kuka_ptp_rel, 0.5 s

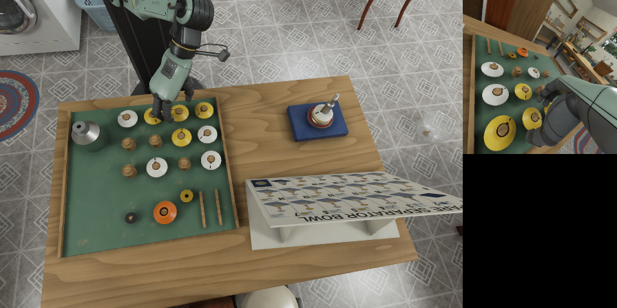R joints -38 -8 122 -39 -106 71, 422 113 61, 0 0 -100, 69 -73 0, 67, tips 20 13 149, 30 99 150, 8 100 150, -13 49 79. Torso joints 737. Base. Camera 821 172 707, -34 11 -94, 15 99 6

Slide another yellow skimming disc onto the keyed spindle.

PTP_REL {A1 0.18, A2 -1.35, A3 -3.20, A4 0.87, A5 3.93, A6 2.46}
GRIP(67.4)
